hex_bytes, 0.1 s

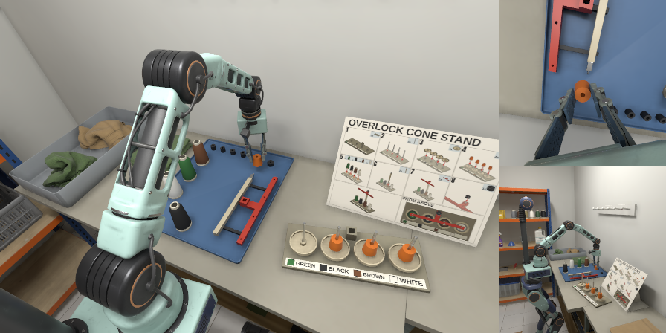R -46 663 759, 0 100 1, -100 0 0, 32. Base. Camera 757, -8 68 73, 99 11 0

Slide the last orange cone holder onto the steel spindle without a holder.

90778D79E800800894CF3800800800
